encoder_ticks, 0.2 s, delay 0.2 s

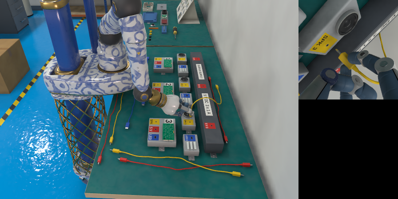R joints 63 49 4 127 -79 -52 -3, 430 -235 82, 79 22 -57, 51 27 82, 18, tips 0 29 101, 12 1 145, -11 2 145. Torso joints 590. Base. Camera 311 -1061 780, -6 79 -61, 100 6 -2
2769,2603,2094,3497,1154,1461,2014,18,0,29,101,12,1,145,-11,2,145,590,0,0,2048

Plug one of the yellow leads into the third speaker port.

2780,2642,2089,3456,1116,1448,2055,4,0,28,102,-5,-1,137,3,0,137,590,0,0,2048
